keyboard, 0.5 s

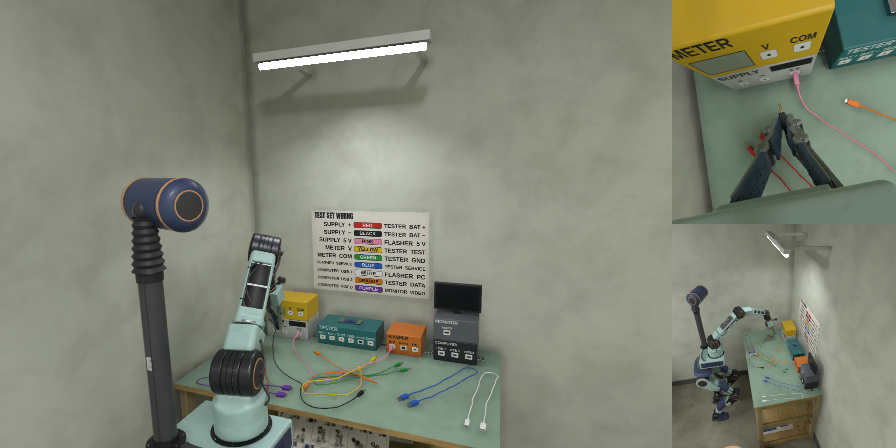R -255 657 1621, 11 93 34, 95 -1 -30, 10. Base. Camera 1510, 0 15 99, 100 3 0

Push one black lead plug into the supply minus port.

> a6 f56 w61 e3 x10
